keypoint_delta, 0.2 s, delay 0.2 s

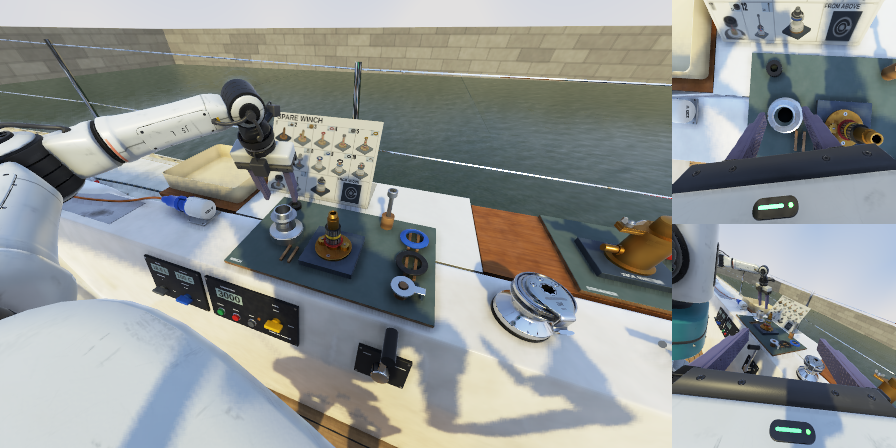R 355 219 -90, -47 7 88, 86 -21 47, 128. L -151 338 518, 4 94 33, 99 0 -13, 67. Base. Head 33 40. Camera 494, 0 65 76, 100 0 0

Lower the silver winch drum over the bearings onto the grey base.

R500500500 L497514502499499501499499499 E499500
